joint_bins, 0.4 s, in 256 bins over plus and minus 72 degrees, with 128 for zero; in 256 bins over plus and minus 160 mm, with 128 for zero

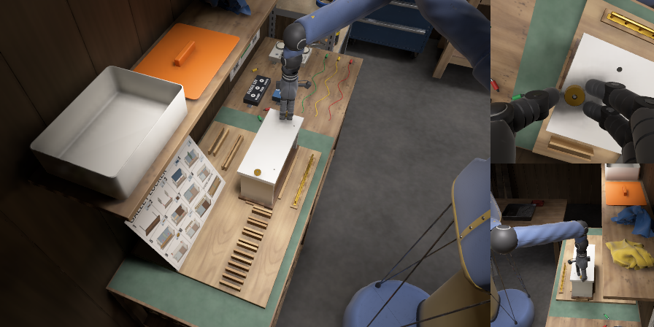R joints 108 58 -123 100 -71 6 32, 740 -490 234, 0 0 -100, -13 99 0, 29, tips 0 -27 177, 15 25 178, -15 25 178. Torso joints 899. Base. Camera 660 635 1332, 14 -59 -79, -98 -21 -1

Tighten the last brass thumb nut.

133 126 120 128 133 131 55 49 128 128 128 128 128 128 128 128 128 129 128 128 128
